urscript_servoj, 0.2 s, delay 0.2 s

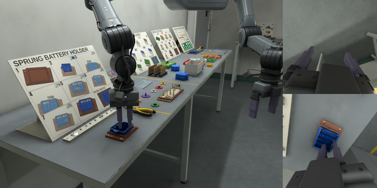R joints 35 71 -63 78 -61 -10 -73, 379 -547 46, 0 0 -100, 28 96 0, 22. L joints 26 -10 -24 61 -43 -87 69, 494 -18 37, 0 0 -100, 0 -100 0, 94. Torso joints 534. Base. Camera 1026 -761 400, -86 37 -34, 40 92 -1
servoj([0.6145, 1.2326, -1.1034, 1.3638, -1.0681, -0.1814, -1.2761]) # right
rq_move(195) # right
servoj([0.4510, -0.1739, -0.4126, 1.0563, -0.7536, -1.5237, 1.1977]) # left
rq_move(0) # left
set_torso([0.534])
set_base([0.000, 0.000, 0.0000])

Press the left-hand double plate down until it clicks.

servoj([0.6616, 1.2622, -1.1980, 1.3848, -1.0236, -0.1515, -2.0386]) # right
set_base([0.000, 0.000, -0.0001])
